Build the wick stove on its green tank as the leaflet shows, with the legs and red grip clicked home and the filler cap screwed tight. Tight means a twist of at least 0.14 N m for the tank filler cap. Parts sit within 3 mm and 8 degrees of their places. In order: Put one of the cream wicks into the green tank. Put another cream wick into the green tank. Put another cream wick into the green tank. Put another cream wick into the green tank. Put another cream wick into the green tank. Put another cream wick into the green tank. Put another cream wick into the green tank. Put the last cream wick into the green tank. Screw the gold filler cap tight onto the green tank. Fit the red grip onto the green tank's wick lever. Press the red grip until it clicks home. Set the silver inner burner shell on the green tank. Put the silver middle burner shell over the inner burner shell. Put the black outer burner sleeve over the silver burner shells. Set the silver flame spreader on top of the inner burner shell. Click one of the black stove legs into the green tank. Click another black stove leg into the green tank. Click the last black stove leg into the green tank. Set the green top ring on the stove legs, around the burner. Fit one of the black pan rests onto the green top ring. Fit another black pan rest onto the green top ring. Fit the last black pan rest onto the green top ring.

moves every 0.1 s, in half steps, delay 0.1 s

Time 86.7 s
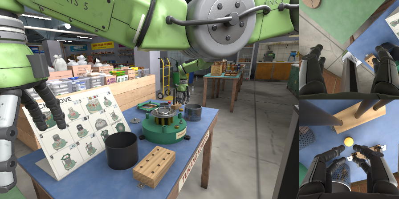C516 R560585521500600500580500560018t518483646i518517646m482516647r482483646e584495453 L450529298500600500485500599126t518574647i518426647m482426647r482574647e524487312

R499524498m500511500
R501542497
R501554497
R502556499
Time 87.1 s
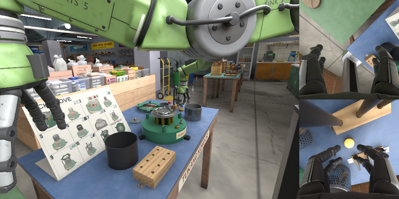C516 R559590521500600499580500560041t518471646i518528646m482528647r482472646e583496455 L451529298500600500485500599126t518574647i518426647m482426647r482574647e524487312

R502546499503500501500e492502523
R502534499e494506514
R501518497
hold
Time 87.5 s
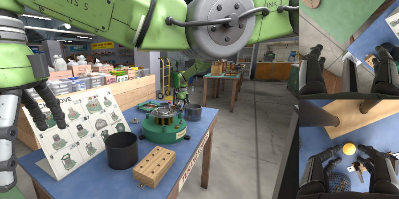C516 R559600521500600500580500560042t518471646i518529646m482528646r482471646e581496460 L450529298500600500485500599126t518574647i518426647m482426647r482574647e524488312

hold
Rm500501501r500499501
hold
R503500494i500500501
